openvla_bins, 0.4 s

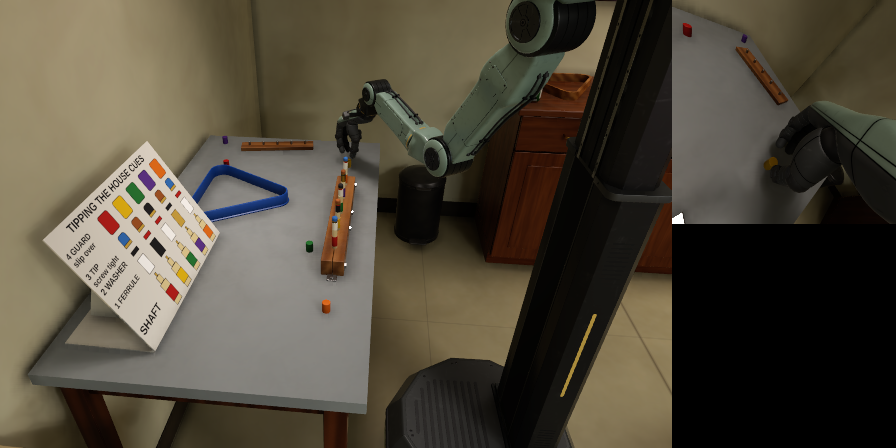R 43 -245 1644, -1 84 55, -47 -49 74, 30, tips 19 32 148, 31 80 150, 8 81 150, -13 49 80. Base. Camera 767, 1 -83 -55

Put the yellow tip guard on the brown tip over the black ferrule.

128 130 130 128 128 128 67 128 128 128 128 128 128 128 128 128 128 128 128 128 128 128
